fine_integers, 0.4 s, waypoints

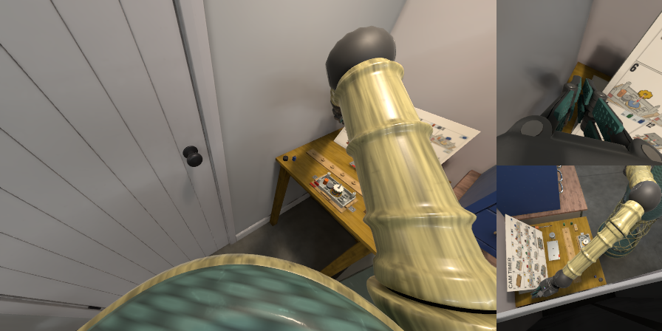R 1066 -377 920, 57 -45 -69, -62 -78 0, 7. Camera 130 14 1414, 69 12 -72, 17 -98 0
106553,-37693,92005,25275,-8808,10755,693

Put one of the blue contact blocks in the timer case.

104357,-39700,91992,25252,-8865,10757,846
